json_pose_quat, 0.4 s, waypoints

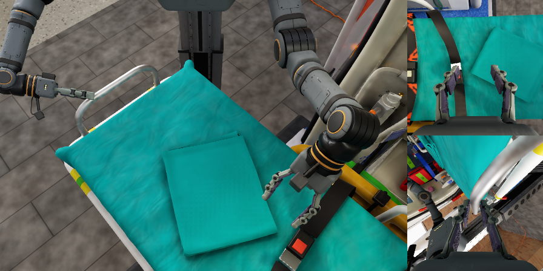R 356 -341 1145, -12 89 -43, -46 -44 -77, 23. L 744 220 1290, 37 -37 -86, -71 -70 0, 69. Camera 941 65 1937, -49 -3 -87, -4 100 -1
{"right": {"position": [0.356, -0.341, 1.145], "rotation": [0.502, -0.829, 0.173, 0.177], "gripper": 0.023}, "left": {"position": [0.744, 0.220, 1.290], "rotation": [0.102, 0.889, -0.371, 0.248], "gripper": 0.069}}

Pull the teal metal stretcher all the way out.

{"right": {"position": [0.312, -0.378, 1.137], "rotation": [0.501, -0.826, 0.149, 0.209], "gripper": 0.000}, "left": {"position": [0.743, 0.218, 1.291], "rotation": [0.101, 0.889, -0.371, 0.249]}}
